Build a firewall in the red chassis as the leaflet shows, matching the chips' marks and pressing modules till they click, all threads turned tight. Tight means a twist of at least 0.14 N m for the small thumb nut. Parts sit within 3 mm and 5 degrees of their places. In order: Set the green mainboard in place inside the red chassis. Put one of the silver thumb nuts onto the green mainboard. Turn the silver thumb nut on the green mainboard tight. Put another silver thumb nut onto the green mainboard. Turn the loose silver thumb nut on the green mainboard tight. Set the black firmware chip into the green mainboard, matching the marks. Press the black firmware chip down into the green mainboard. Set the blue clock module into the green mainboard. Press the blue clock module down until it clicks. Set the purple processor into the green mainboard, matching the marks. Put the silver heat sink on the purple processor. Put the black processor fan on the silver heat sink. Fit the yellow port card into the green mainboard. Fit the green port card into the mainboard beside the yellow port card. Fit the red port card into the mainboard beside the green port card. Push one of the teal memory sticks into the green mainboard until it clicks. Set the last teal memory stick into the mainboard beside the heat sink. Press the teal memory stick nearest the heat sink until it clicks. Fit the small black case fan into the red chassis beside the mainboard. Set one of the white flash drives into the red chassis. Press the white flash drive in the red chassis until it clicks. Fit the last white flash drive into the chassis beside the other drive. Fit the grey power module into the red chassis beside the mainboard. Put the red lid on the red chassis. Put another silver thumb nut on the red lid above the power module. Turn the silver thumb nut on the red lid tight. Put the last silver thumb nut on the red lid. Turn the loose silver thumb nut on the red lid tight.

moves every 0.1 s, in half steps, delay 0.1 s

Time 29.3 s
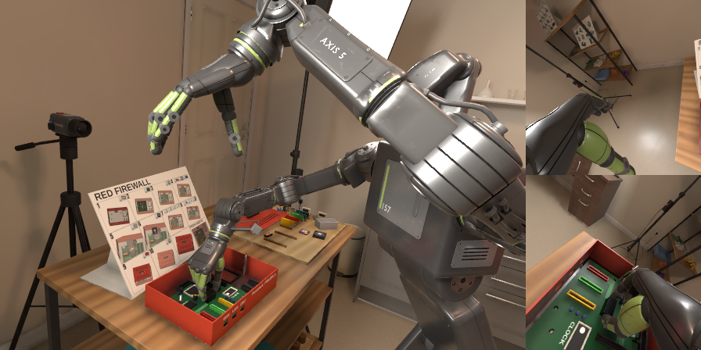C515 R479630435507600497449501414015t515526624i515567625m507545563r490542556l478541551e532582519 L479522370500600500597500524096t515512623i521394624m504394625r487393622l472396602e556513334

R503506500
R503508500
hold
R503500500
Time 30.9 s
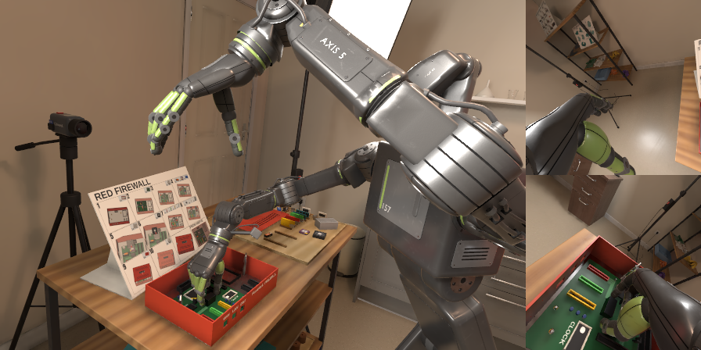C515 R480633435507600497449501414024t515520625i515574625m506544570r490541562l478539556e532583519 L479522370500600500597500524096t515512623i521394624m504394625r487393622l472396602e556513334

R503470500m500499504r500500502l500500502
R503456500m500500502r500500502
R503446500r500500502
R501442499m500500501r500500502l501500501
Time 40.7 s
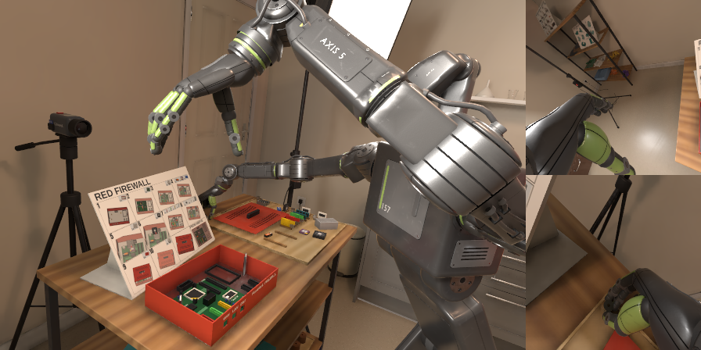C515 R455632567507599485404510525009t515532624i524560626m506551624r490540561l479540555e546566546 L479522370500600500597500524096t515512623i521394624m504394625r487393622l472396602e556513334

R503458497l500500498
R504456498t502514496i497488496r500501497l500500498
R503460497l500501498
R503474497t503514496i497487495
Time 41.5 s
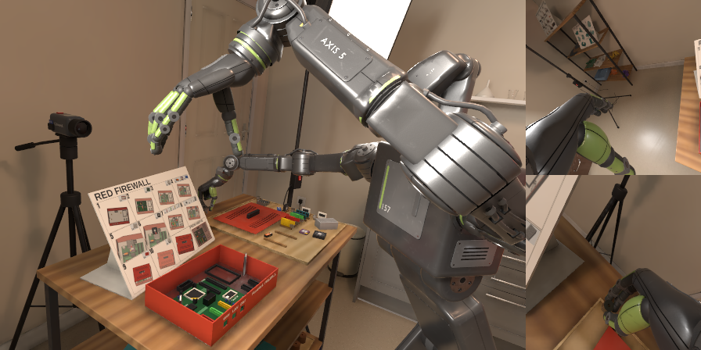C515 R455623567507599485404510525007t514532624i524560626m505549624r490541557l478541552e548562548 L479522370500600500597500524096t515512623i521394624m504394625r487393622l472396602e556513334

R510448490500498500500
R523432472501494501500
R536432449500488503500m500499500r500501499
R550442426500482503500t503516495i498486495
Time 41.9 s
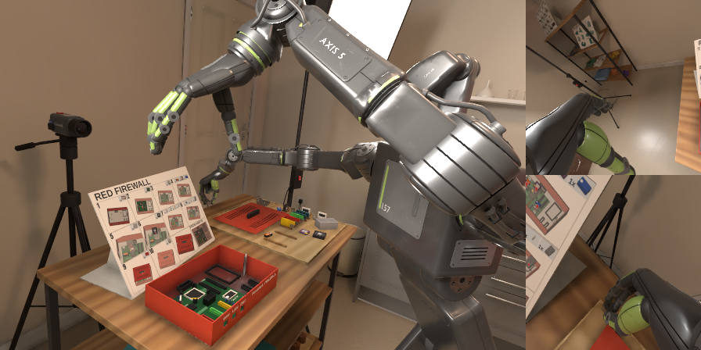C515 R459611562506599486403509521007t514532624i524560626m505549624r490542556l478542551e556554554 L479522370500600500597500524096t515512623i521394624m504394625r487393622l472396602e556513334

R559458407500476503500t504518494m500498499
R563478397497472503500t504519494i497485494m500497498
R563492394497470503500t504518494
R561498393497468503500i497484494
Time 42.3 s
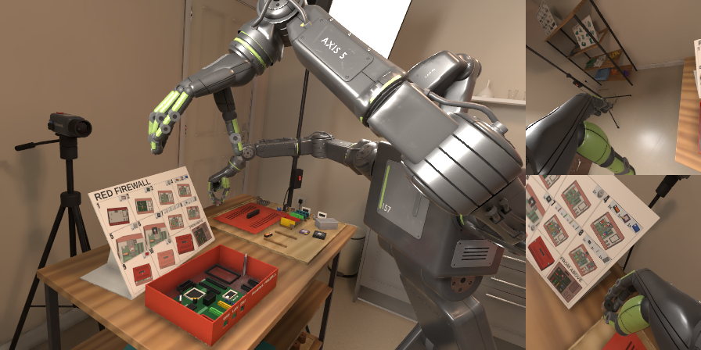C515 R472606541506599488400506501007t514533624i524560626m506549624r490543556l478542551e567541560 L480522370500600500597500524096t515512623i521394624m504394625r487393622l472396602e556513334

R558498390497466503500i497484494m500498499
R556498390497464503500
R554498389497462503500
R548496386497460503500
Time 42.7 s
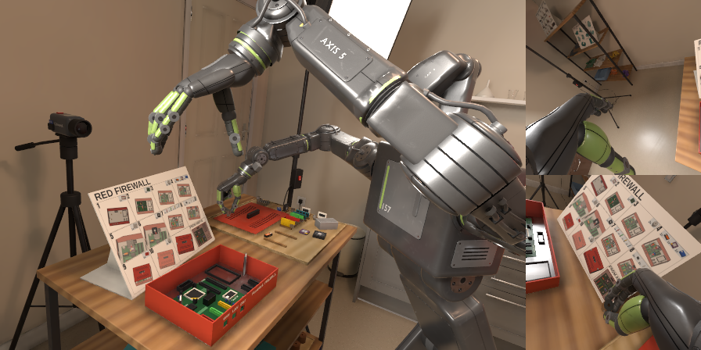C515 R484606518507599489403504475007t514533624i524560626m506549624r490543556l478542551e570536561 L479522370500600500597500524096t515512623i521394624m504394625r487393622l472396602e556513334

R544496385497458503500
R540498384497456503500
R537498384497454503500t504518494i497483493m500499500
R531496384496452504500
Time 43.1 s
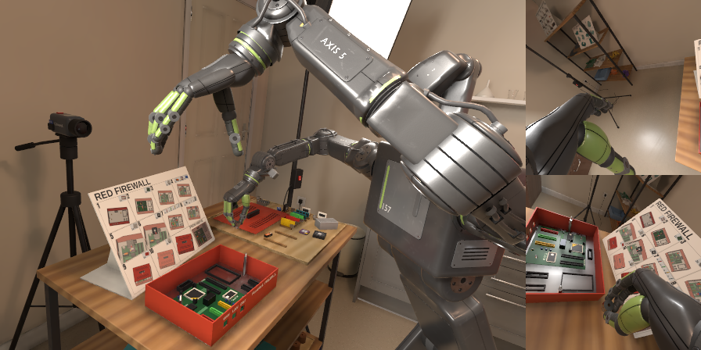C515 R492606493508599490416501445007t514533624i524560626m506549624r490543556l478542551e565544560 L479522370500600500597500524096t515512623i521394624m504394625r487393622l472396602e556513335

R528496384496450504500e448570474
R525496382496448502500e436574463
R523498379496448502500t504512497i498486495m501501501r500501500e427576449
R521502380496450502500e427578438
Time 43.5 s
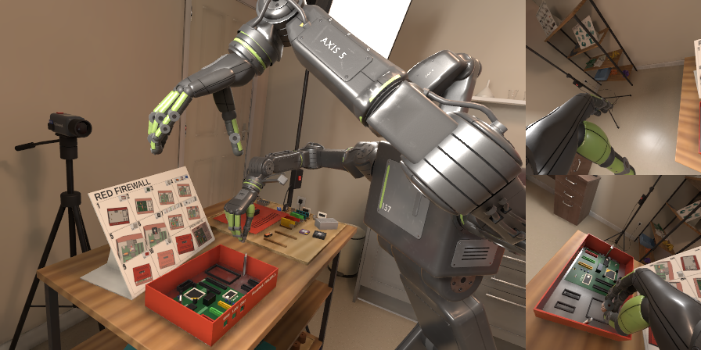C515 R497606468510599491444498417007t514533624i524560626m506550625r490543556l478542551e552559552 L479522370500600500597500524096t515512623i521394624m504394625r487393622l472396602e556513335

R518508383496450502500
R516524389496454502500t503513496
R513540403496460502500t503514496
R511558442499476501500t504516494i497485494m500499499
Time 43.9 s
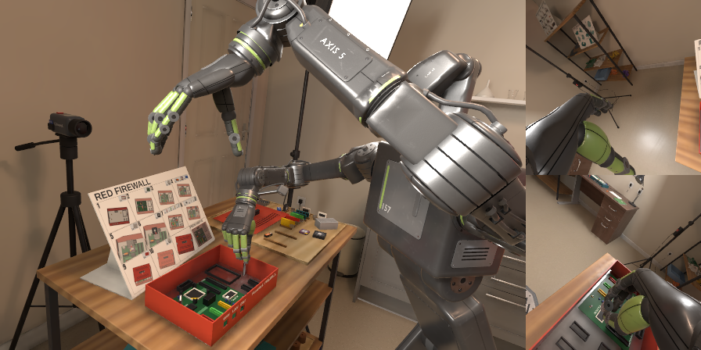C515 R500611444512599492475495403008t515532624i525559626m506550625r490543556l478542551e538574535 L479522370500600500597500524096t515512623i521394624m504394625r487393622l472396602e556513335

R506570479t504518494i496484494m499498499
R504564498t504519493i496483493
R503550503t503512496i497486495m500501500
R501526501
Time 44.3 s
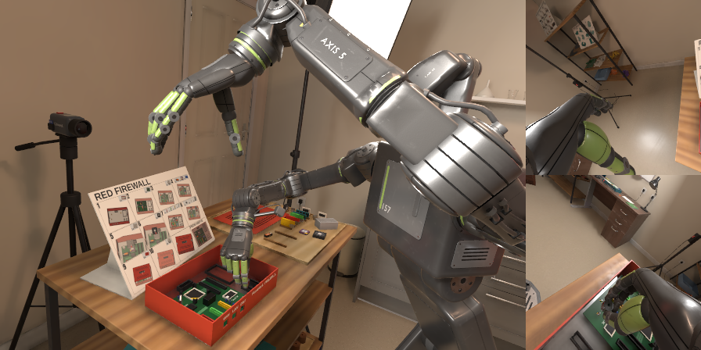C515 R501625441512599492478495402007t515533624i524560626m506550625r490543556l478542551e539580532 L480522370500600500597500524096t515512623i521394624m504394625r487393622l472396602e556513334

hold
R501498499i496487495
Rt504513496
hold
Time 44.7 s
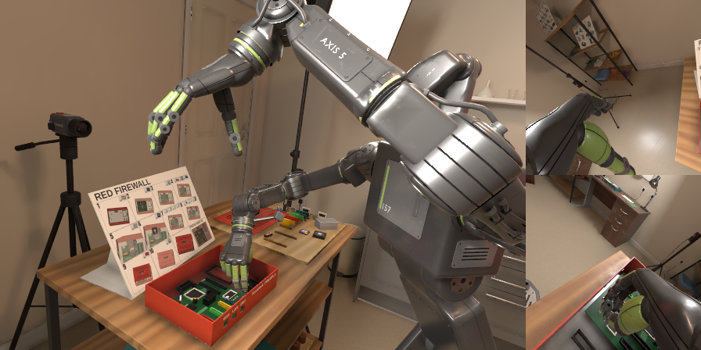C515 R501626441512599492478495403008t515532624i524560626m506550624r490543556l478542551e540580532 L479522370500600500597500524096t515512623i521394624m504394625r487393622l472396602e556513335

hold
hold
R501498501
hold
hold
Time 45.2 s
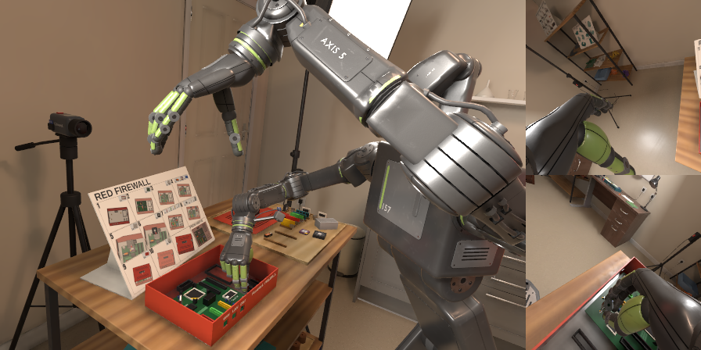C515 R501626442512599492478495403008t515532624i523560626m506550624r490543556l478542551e540580532 L479522370500600500597500524096t515512623i521394624m504394625r487393622l472396602e556513335

hold
R500504497501496499500
R497508494504492498500
R500508494
R501506499
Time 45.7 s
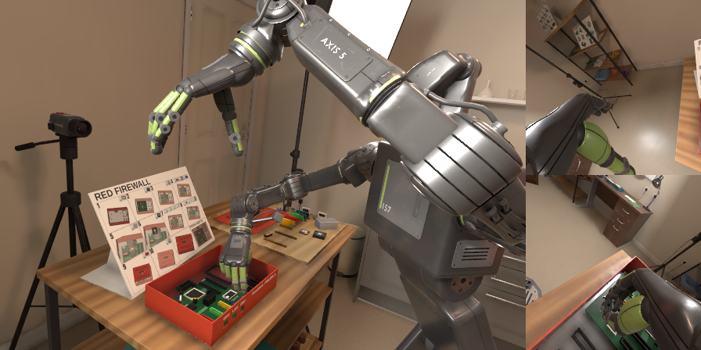C515 R500627441513599494482497402008t515532624i523560626m506550624r490543556l478542551e539581530 L479522370500600500597500524096t515512623i521394624m504394625r487393622l472396602e556513335

R503506500
R503504500
R501504499
R501504499
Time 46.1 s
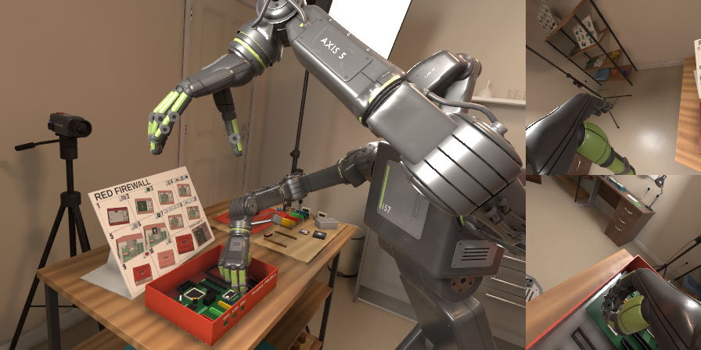C515 R500629441513599494482497402008t515532624i523560626m506550624r490543556l478542551e539582530 L480522370500600500597500524096t515512623i521394624m504394625r487393622l472396602e556513335

hold
R503502500
hold
hold
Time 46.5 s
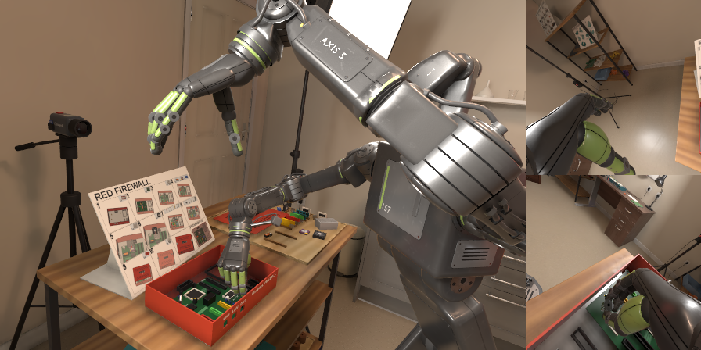C515 R500630441513599494482497402008t515532624i523560626m506550624r490543556l478542551e539582530 L479522370500600500597500524096t515512623i521394624m504394625r487393622l472396602e556513335

hold
R501502499
R503506500500506500500
R503504503500538500500t503512497
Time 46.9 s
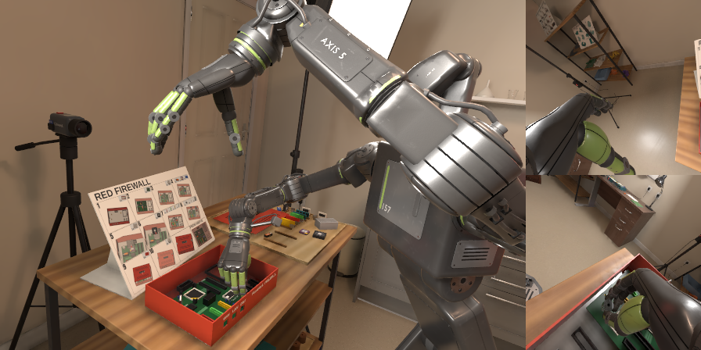C515 R500631441513599494481497402008t515532624i523560626m506550624r490543556l478542551e539582530 L479522370500600500597500524096t515512623i521394624m504394625r487393622l472396602e556513334

R504500504500572500500e546532518
R507498504500590500500t503513496i498485494e562556506
R509498505500594500500t503515495m500499500e558560491
R509498503500594500500t504517495i497484494m500498500
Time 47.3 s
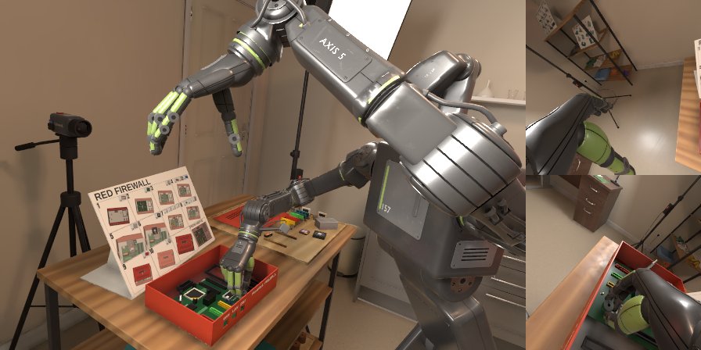C515 R500632442509599489434497425008t515533624i524560626m506551625r490543556l478542551e550591532 L480522370500600500597500524096t515512623i521394624m504394625r487393622l472396602e556513334

R509498503501594501500t504517494i496483493m500497499
R510496501501596501500
R508496500500588500500t505517494
R506496500500556500500
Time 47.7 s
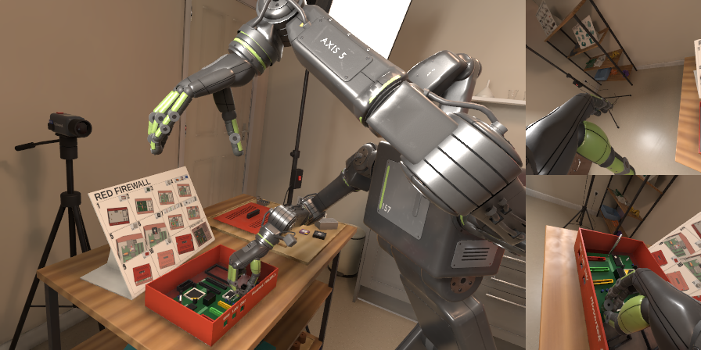C515 R501632443500599486401497485007t514533624i524560626m506550625r490543556l478542551e558605520 L479522370500600500597500524096t515512623i521394624m504394625r487393622l472396602e556513335

hold
R501496499501504501500
hold
hold
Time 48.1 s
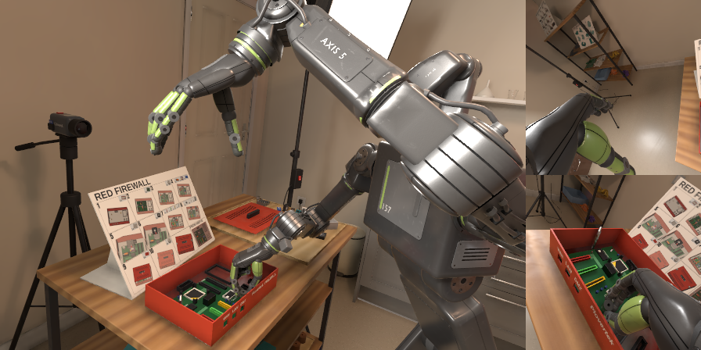C515 R501632443497599486400497501007t515533624i524560626m506550625r490543556l478542551e559607516 L479522370500600500597500524096t515512623i521394624m504394625r487393622l472396602e556513335

R500498494502498486500t504513496i498487495m500499500
R497498492503498473500t501505499i499495499
R498492490501498479500t500499500i500501500m500501500
R503484491503498494500t500498500i499504500m500504500
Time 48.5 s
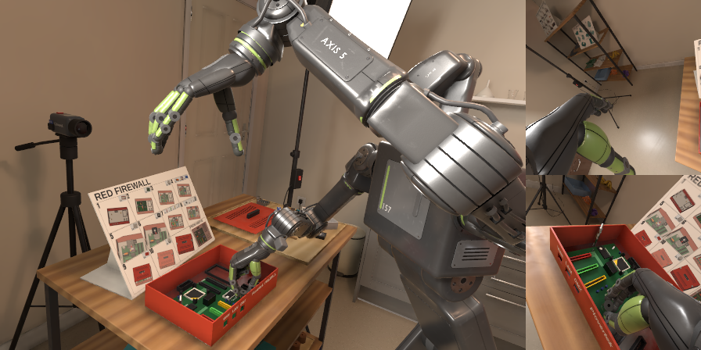C515 R501632442509599488400509501009t514531624i524560626m506550625r490543556l478542551e555606513 L479522370500600500597500524096t515512623i521394624m504394625r487393622l472396602e556513335

R510474490513498509500t501496500i500506500m500506500
R514468488522496520500t501495499i500505499m500514499r500498504l501498503
R514478491518496516500t501497500i500502500m500513499l500499503
Rt500501500m500511499r500498507l500499504
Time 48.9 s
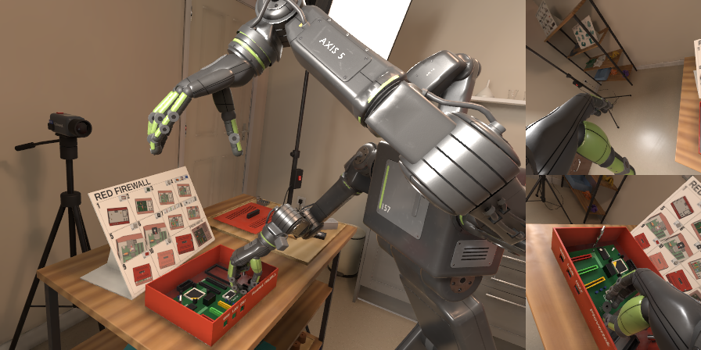C515 R502627441501600498400501499020t514528624i524565625m506561625r490542558l478541552e552606510 L479522370500600500597500524096t515512623i521394624m504394625r487393622l472396602e556513335

Ri500499500m500502500r500500504l500499502
Rt502500501r500500502l501498504
R503500500500492500500t502504501i500494500m500496501r500499504l501498505
R504500501500452500500t501504501m500496501e492470553
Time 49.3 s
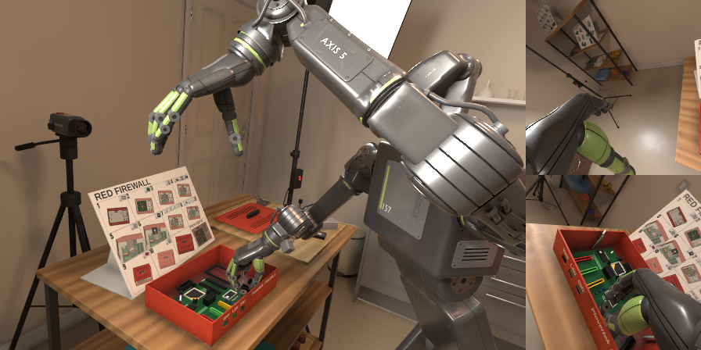C515 R502627441500600500400500498020t514530624i524565625m506566625r490541562l479539556e552606510 L480522370500600500597500524096t515512623i521394624m504394625r487393622l472396602e556513335

R504498504500408500500t501504500i500494500m500496500l500500502
R502496507500388500500t500505500i500493500m500495500
R500496506500386500500t500505500i500494500m500494500
R499496504497394500500t500505500i500493500
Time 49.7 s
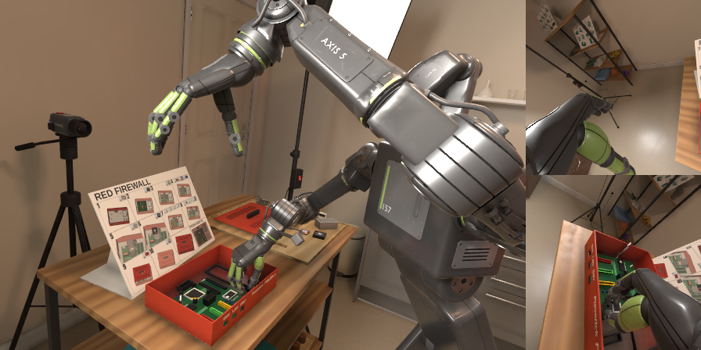C515 R503627442500600501423501437009t515535625i524557626m506561625r490540566l479539560e548592528 L480522370500600500597500524096t515512623i521394624m504394625r487393622l472396602e556513335

R497496503496402499500t500505500m500494500e464436530
R497496500497404500500t500505500m500494500
R497496500497404500500t500504500i499498499m500494500
R499496499499402499500t500504499i499497499m500499499
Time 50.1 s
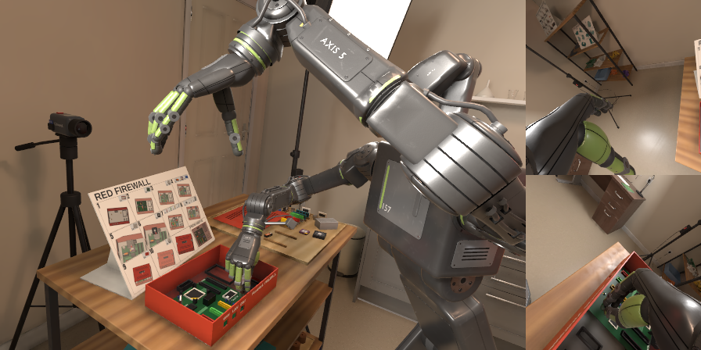C515 R502627442500600501486501401000t515541625i524552626m506554626r490540566l479539560e540582530 L479522370500600500597500524096t515512623i521394624m504394625r487393622l472396602e556513335

R499496499499394499500t500508497i499496498m500498498r500500498l500500499
R500498497499398499500t500505498i499497499m500499499r500500497l501500497
R500508497499438499500r500500497
R501516499500488500500r500500497
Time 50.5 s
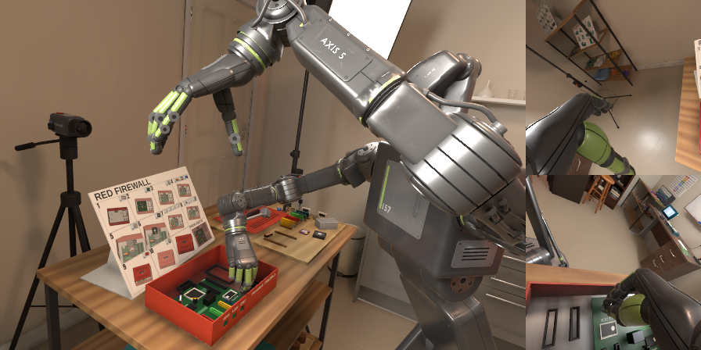C515 R502627442501600499555499417000t515543624i524551626m507553625r490540564l479539558e531581519 L479522370500600500597500524096t515512623i521394624m504394625r487393622l472396602e556513335

R504512501501550501500r500501498l500501498
R504510504503596503500t501507498i499497499m500498499
R504510504501610501500t502511496i499496498m499496498r500501498l500501498e560516561
R503510503500608500500t502512496i499495498r500500497l500501498e573550533
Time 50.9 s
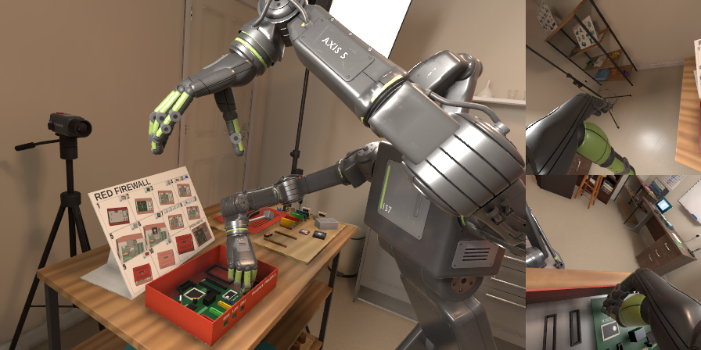C515 R502628442500600500516500401000t514542624i523549625m507552625r490541561l479540555e539583528 L480522370500600500597500524096t515512623i521394624m504394625r487393622l472396602e556513335

R504510501500610500500i499496498r500500497l500501498e586586498
R504510501500614500500r500501497l500501498e580588476
R504510501501616501500l500501498e564576458
R503508500503618500500l500501498e550574432
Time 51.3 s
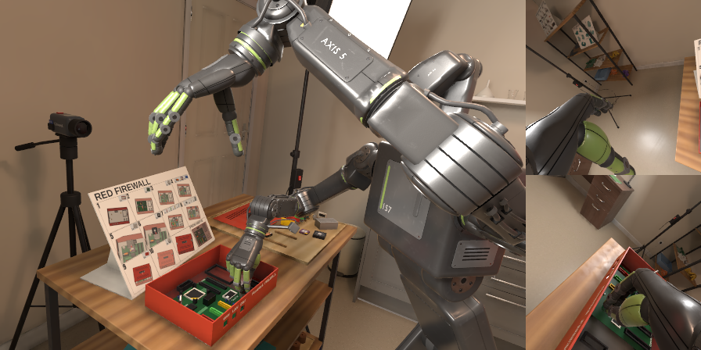C515 R503628442500600499439500421000t514543624i523548624m506551624r490541558l478541553e554600525 L480522370500600500597500524096t515512623i521394624m504394625r487393622l472396602e556513335

R501508501503620500500r499501498
R500508500501618501500
R501506501501582501500
Rr500501499
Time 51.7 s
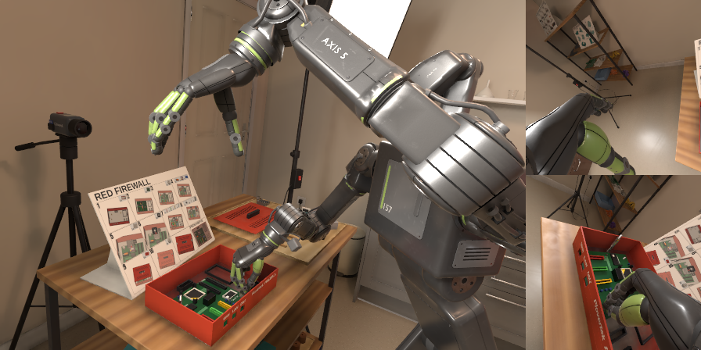C515 R503628441500600500400500491000t513543624i523547624m506551624r490542556l478542551e560612505 L480522369500600500597500524096t515512623i521394624m504394625r487393622l472396602e555513335

R502506504500508500500
R502506504
hold
R502502504
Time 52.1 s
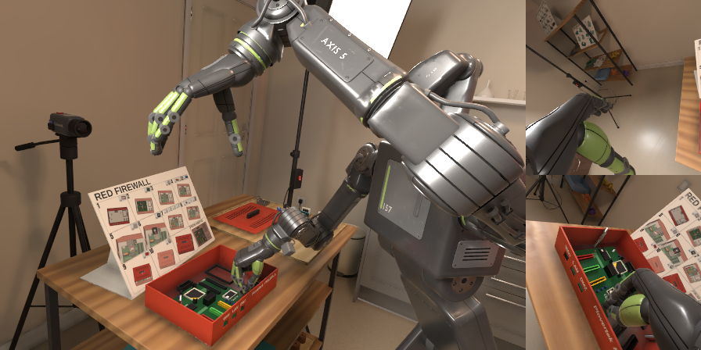C515 R503628441500600500400500498000t513543624i523547624m506551624r490543556l478542551e560612504 L480522370500600500597500524096t515512623i521394624m504394625r487393622l472396602e556513335

R502496504500500500500
R500494503500468500500i499497499
R499494504500428500500
R500496506499404501500
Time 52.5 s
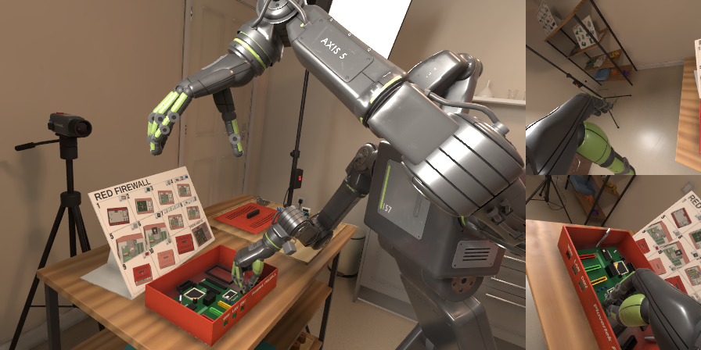C515 R503628441501600501402501481000t514544624i524550625m506552625r490543556l478542551e559609511 L479522369500600500597500524096t515512623i521394624m504394625r487393622l472396602e556513335

R500496506499400501500
R499496504497400500500
R499496501497400500500
R497496500497398500500t501504498i499498499m501499499l500500499
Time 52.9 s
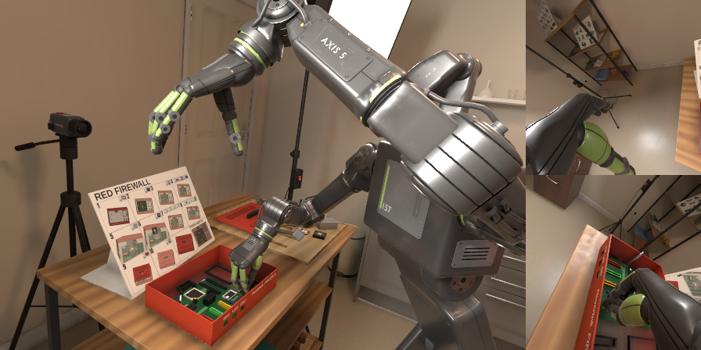C515 R503628442500600501441501420000t514544624i524550625m506552625r490543556l478542551e551596526 L480522370500600500597500524096t515512623i521394624m504394625r487393622l472396602e556513335

R497496500497398500500t501503499r500500501l501499501
R497496500497400500500r500499503l501499502e448476474
R499496499499400499500l501499503
R500496497499398499500i500498500m499499500r500499503
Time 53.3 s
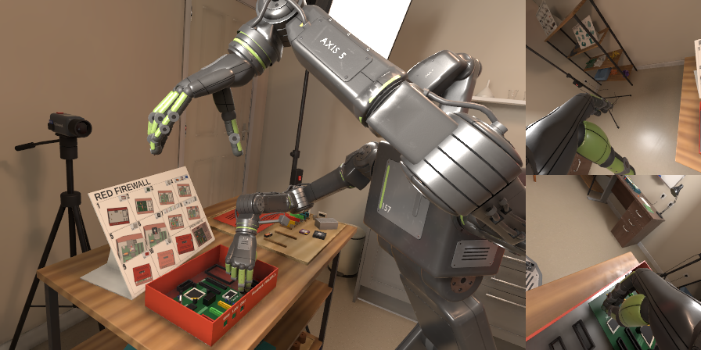C515 R502628442500600500512500401000t514543624i523550625m507552625r490542558l479541552e540590523 L479522370500600500597500524096t515512623i521394624m504394625r487393622l472396602e556513334

R500496497500402500500t501503499l500499502
R500504497500432500500t501504499
R501512499500476500500r500500501
R503512503500534500500
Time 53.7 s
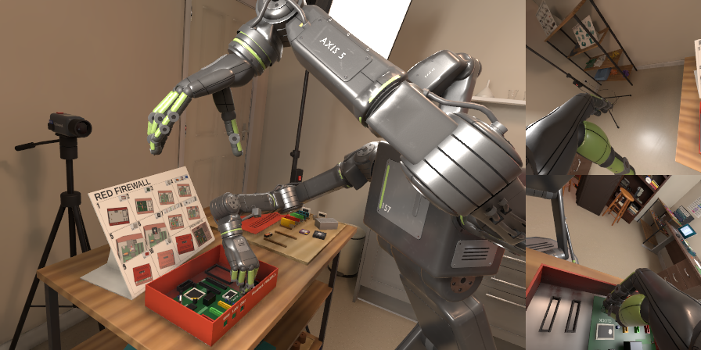C515 R502628441501600499565499424000t514543624i524550626m506552625r490542560l478540554e532587513 L479522370500600500597500524096t515512623i521394624m504394625r487393622l472396602e556513334

R503514506501586501500t502507498i499497499m500498499
R503514506501610501500i499496499
R504512504503614500500
R503512503501614499500t502508497i499498499m500497499r500500499l501501499e573542530
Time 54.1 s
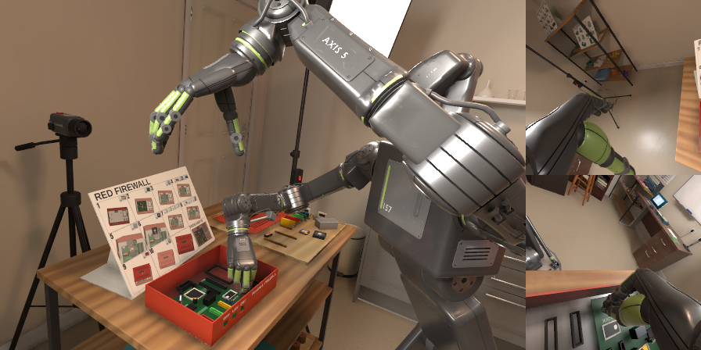C515 R502628442500600500510500400000t514543624i523548625m506552625r490542560l478540555e543591525 L480522370500600500597500524096t515512623i521394624m504394625r487393622l472396602e556513335

R504512501500614500500t502509497e575560502
R504512501501616501500t503511496i499498499m500496498r500501498l500501498e569564479
R503512503501618501500r500501498e559566451
R501512501501620501500t503511496r500501497l500501498
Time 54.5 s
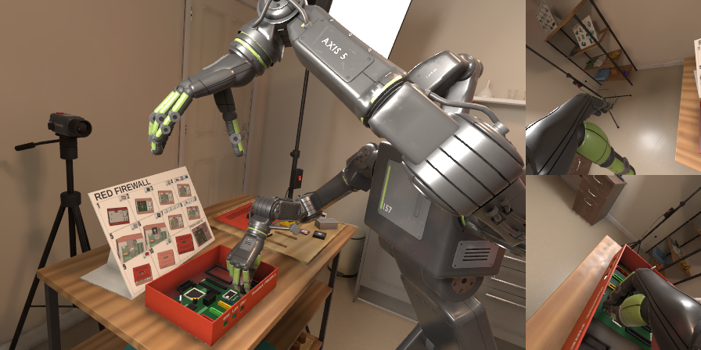C515 R503628441500600499433500426000t513543624i523547624m506552624r490542559l478541553e557603521 L480522370500600500597500524096t515512623i521394624m504394625r487393622l472396602e555513335

R501512501503620500500i499498499
R501510501503620500500
R500510503503620500500l500500499
R502504504501590501500
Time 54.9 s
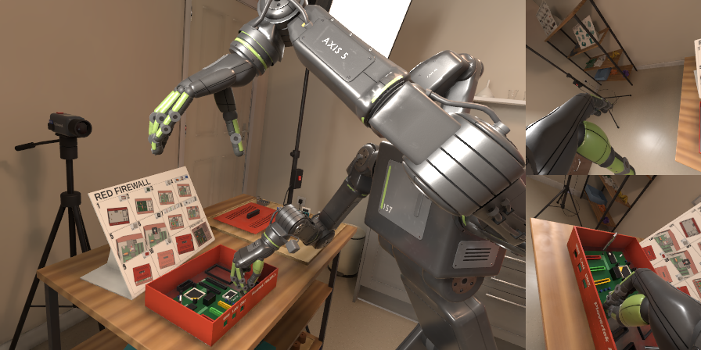C515 R503629441500600499400500504000t513543624i523546624m506552624r490543557l478542552e563615496 L480522369500600500597500524096t515512623i521394624m504394625r487393622l472396602e555513335

R502496504501542501500
R500494506501482501500e494494524
R499494507500426500500
R500496508499394501500
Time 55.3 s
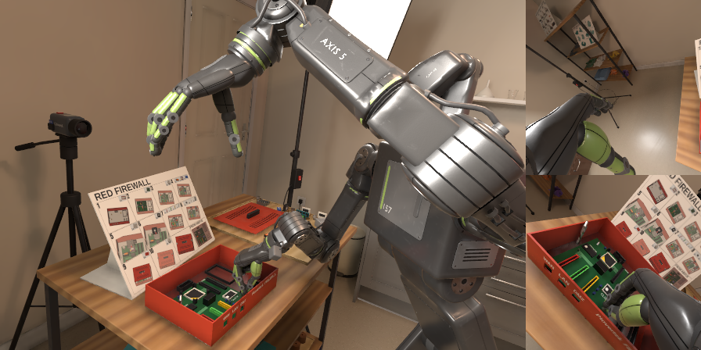C515 R503628441501600501401501517000t514544624i523549625m506552624r490543556l478542551e562614498 L479522369500600500597500524096t515512623i521394624m504394625r487393622l472396602e556513335

R502496507497384500500
R502496504497384500500r499501499
R500496503497384500500
R499496501497384500500t502506498i499498499m500498499r500501499l500501499
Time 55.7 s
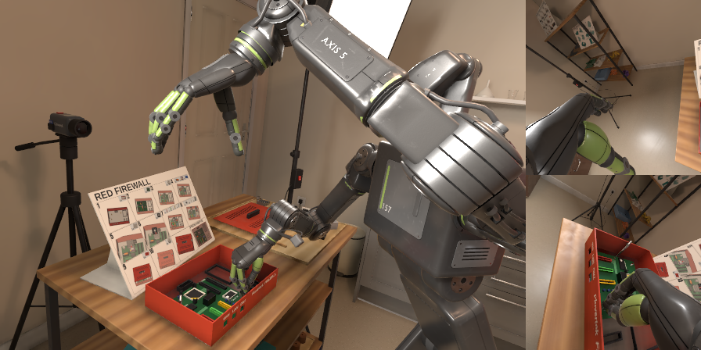C515 R503628442501600501423501436000t514544624i523549625m506552624r490543556l478542551e556603521 L480522370500600500597500524096t515512623i521394624m504394625r487393622l472396602e556513335

R497496503497388500500t502503499i500499500m500499500r500499501l501500501
R497496503496388499500t501502499i501500500m500499500r500499502l501499502e443456502
R497496500496386499500i500499500m500499500r500498503l501498503
R498498496497384500500r500499503
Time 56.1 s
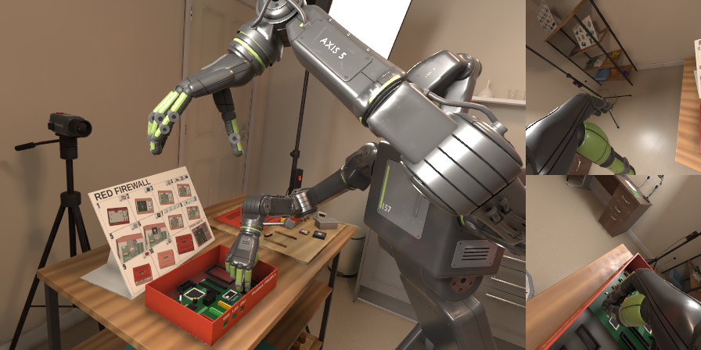C515 R502628443500600501497501400000t514543624i524550625m506553625r490542557l478541552e544593523 L479522370500600500597500524096t515512623i521394624m504394625r487393622l472396602e556513334

R498496496499384499500t501503499l500499502
R500500497499410499500
R501508499500454500500t502504499i499498499r500500501
R503512500501514501500
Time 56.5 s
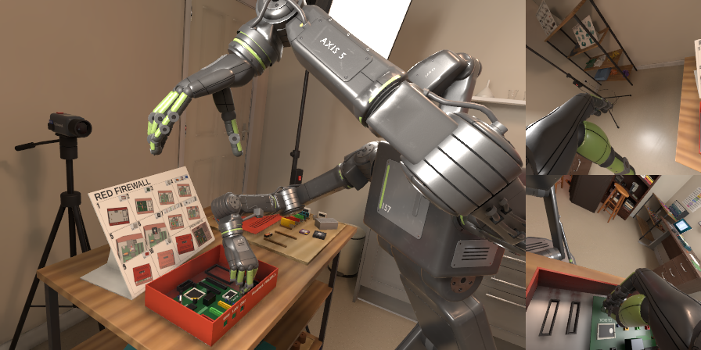C515 R502628442501600499564499423000t514543624i524549625m506552625r490542560l478540554e533589512 L479522370500600500597500524096t515512623i521394624m504394625r487393622l472396602e556513334

R503514503501572501500
R503514506501606501500t502508498i499497499m500497499
R503514506501614501500t503512496i499496498m500496498r500500499l501501499e573528560
R503514506500614500500i498494498r500501497l501501498e569530543
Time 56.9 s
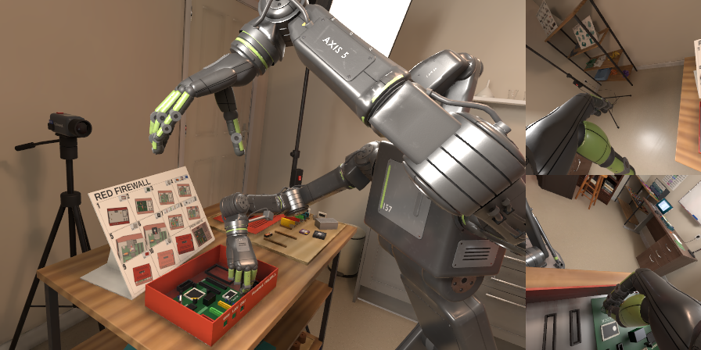C515 R502628442500600500516500401000t514543624i523549625m506553625r490541560l478540554e544593523 L480522370500600500597500524096t515512623i521394624m504394625r487393622l472396602e556513334

R504514504501614499500e566534523
R504514504501614499500l500501498e562546495
R506514503501616501500r500501498e558562464
R506512503501620501500l500501499e553570432
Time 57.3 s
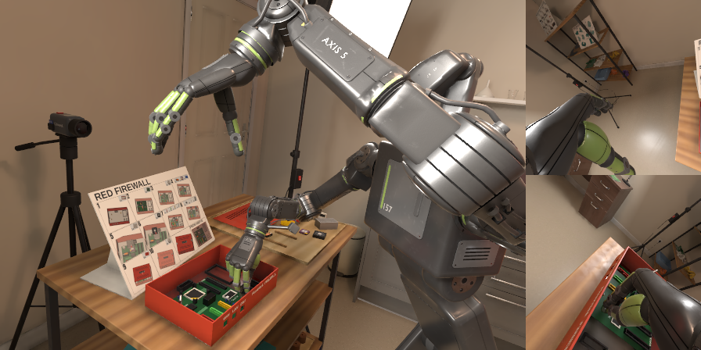C515 R502628441500600500438500422000t514544624i523549625m507553625r490542557l479541552e556602522 L480522369500600500597500524096t515512623i521394624m504394625r487393622l472396602e555513335

R503512503501620499500
R503512503501620499500
R504512504500622500500
R504512504500602500500e508524401
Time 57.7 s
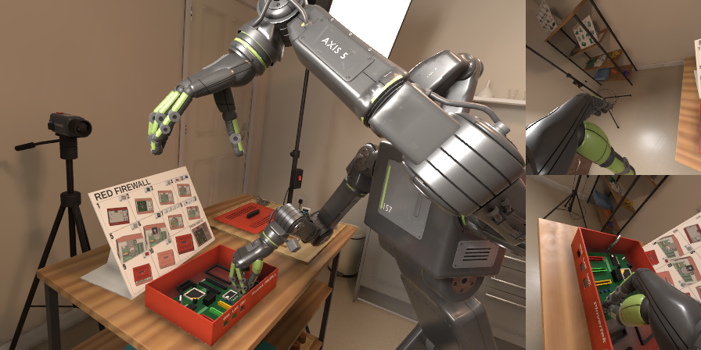C515 R503628441500600500400500498000t514544624i523549625m507553625r490543556l478542551e563614498 L480522369500600500597500524096t515512623i521394624m504394625r487393622l472396602e555513335

R506512505501556499500e495506452
R506510505501520499500
hold
hold
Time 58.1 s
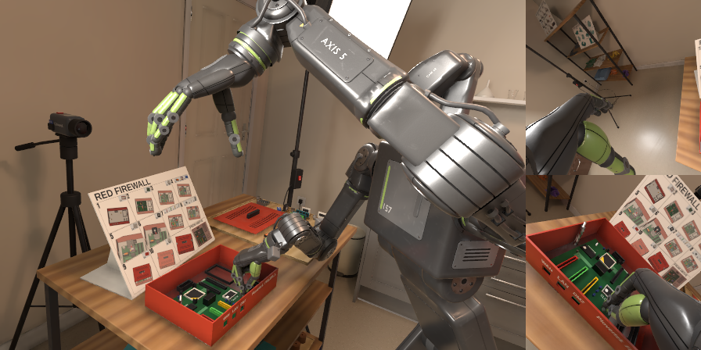C515 R503628440500600500406500533000t514544624i523549625m507554625r490543556l478542551e561615492 L479522369500600500597500524096t515512623i521394624m504394625r487393622l472396602e556513335

R506502508
R506496508500494500500
R504494507500454500500
R502496507499410499500i499496498
